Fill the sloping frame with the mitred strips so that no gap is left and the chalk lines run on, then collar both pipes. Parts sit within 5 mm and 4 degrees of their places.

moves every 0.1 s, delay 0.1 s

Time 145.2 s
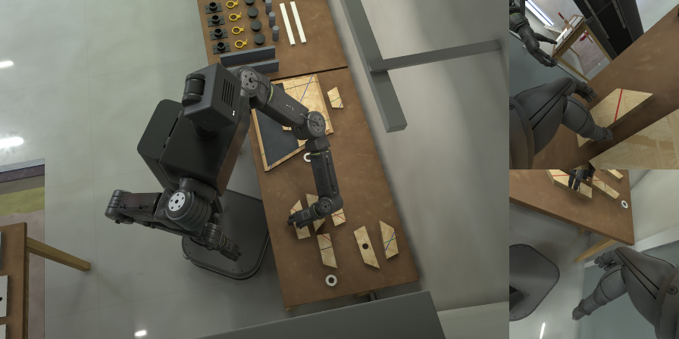C568 R462890330469595511589532469081t513490603i518589604m503590605r489590602l476588586e386816347 L534903359500600500597500523064t513499605i520423605m505423605r492466556l482467550e538823422

hold
hold
L499506501t500497500i500506500m500505500
L498513501500501500500
L498515500t500497500i500506500m500505500
L499512500t500497500i500506500m501505500
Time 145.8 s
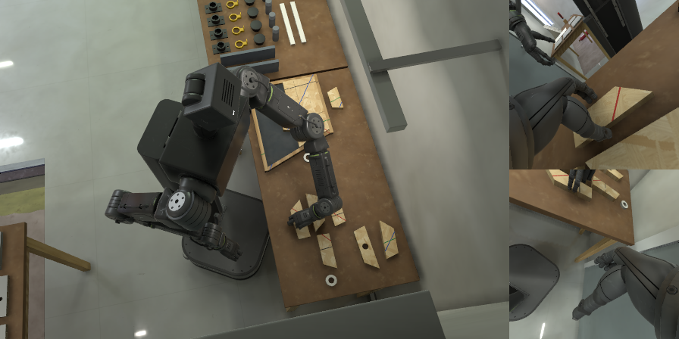C568 R462890330469595511589532469081t513490603i518589604m503590605r489590602l476588586e386816347 L534906359500600500597500523057t513496605i520428605m505427605r492466556l482467550e537824420

L499507500t500497500i500505500m501505500
Lt500497500i500505500m500505500
Lt500497500i500505500m500505500
Lt500497500i500505500m500505500
Lt500501500i500499500m500505500
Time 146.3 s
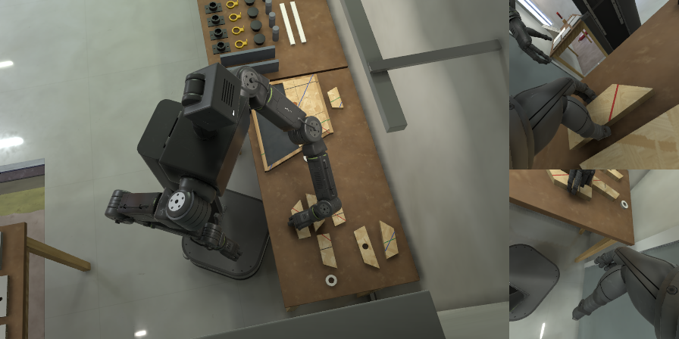C568 R462890330469595511589532469081t513490603i518589604m503590605r489590602l476588586e386816347 L534909358500600500597500523047t513494605i520434605m505434605r492466556l482467550e535825418

Lt500493500i500503500m500503499
Lt501477497i499509498m500508497r500500498l500500498
Lt502464492i499516497m499514495
Lt503463490i499517496m499516494r500500497l501500498
L499497501t503463489i498520495m499519494l501499498
L499485506500498500500r500500498
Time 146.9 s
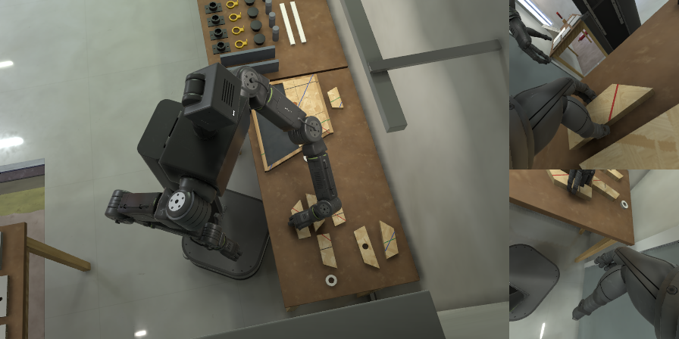C568 R462890330469595511589532469081t513490603i518589604m503590605r489590602l476588586e386816347 L534909358500600500597500523044t513491605i520435605m505435605r492467553l482467548e535825418

L498470513499496501500r500500498l500500498
L498457525499493501500r500500498l500500498
L496452535499491502500e519480561
L496456544499488503500r500500498l500500498
L494464549499486504500
